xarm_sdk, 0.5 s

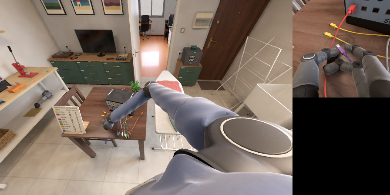R 909 -45 761, 75 -7 -66, -28 -93 -22, 0, tips 0 -19 169, 15 17 178, -15 -25 119. Base. Camera 127 -49 1731, 61 -39 -69, -54 -84 0
arm.set_servo_cartesian([909.0, -45.3, 760.9, -161.5, -46.3, -30.4])
arm.set_gripper_position(0)
arm.move_thumb(0.0, -19.3, 168.5)
arm.move_index(15.2, 16.7, 177.8)
arm.move_middle(-15.2, -25.3, 119.2)
base.move(0.0, 0.0, 0.0)

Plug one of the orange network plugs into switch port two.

arm.set_servo_cartesian([908.1, -45.4, 758.2, -161.5, -45.9, -30.4])
arm.move_thumb(0.0, 3.7, 159.6)
arm.move_index(15.2, -1.3, 170.6)
arm.move_middle(-15.2, -25.3, 119.0)
base.move(0.0, -0.1, 0.0)
